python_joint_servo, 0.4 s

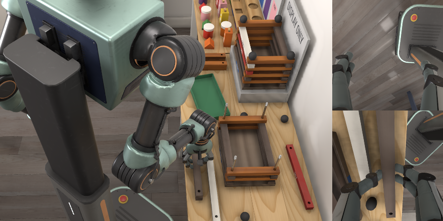R joints -31 -2 107 -2 -76 -131, 230 -227 836, 0 0 -100, -65 76 0, 18, tips 0 -16 145, 12 19 146, -12 19 146. L joints -41 8 68 13 -27 84, 0 301 677, 0 0 -100, 0 -100 0, 126, tips 0 75 145, 12 -74 147, -12 -74 147. Torso joints 916. Base. Camera -432 -611 2044, 50 40 -77, 63 -78 1
right.servo_j([-0.539, -0.042, 1.869, -0.038, -1.331, -2.295])
right.gripper.move(0.018)
right.move_thumb(0.000, -0.016, 0.145)
right.move_index(0.012, 0.019, 0.146)
right.move_middle(-0.012, 0.019, 0.146)
left.servo_j([-0.716, 0.134, 1.182, 0.222, -0.473, 1.461])
left.gripper.move(0.126)
left.move_thumb(0.000, 0.075, 0.145)
left.move_index(0.012, -0.074, 0.147)
left.move_middle(-0.012, -0.074, 0.147)
torso.move(0.916)
base.move(0.000, 0.000, 0.000)

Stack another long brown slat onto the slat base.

right.servo_j([-0.570, -0.042, 2.024, -0.036, -1.455, -2.301])
right.gripper.move(0.003)
right.move_thumb(0.000, 0.012, 0.129)
right.move_index(0.012, -0.006, 0.136)
right.move_middle(-0.012, -0.004, 0.136)
